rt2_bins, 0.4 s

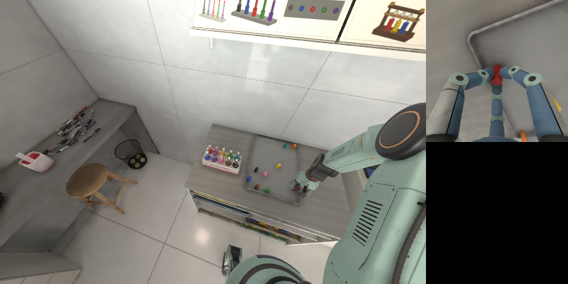R 429 -110 41, 0 -1 -100, 75 66 0, 12, tips 0 -13 146, 12 7 146, -13 7 146. Base. Camera 41 233 787, 58 19 -79, 31 -95 0

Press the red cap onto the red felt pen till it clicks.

0 132 156 170 130 128 146 255 128 128 128 128 128 128 128 128 128 128 128 128
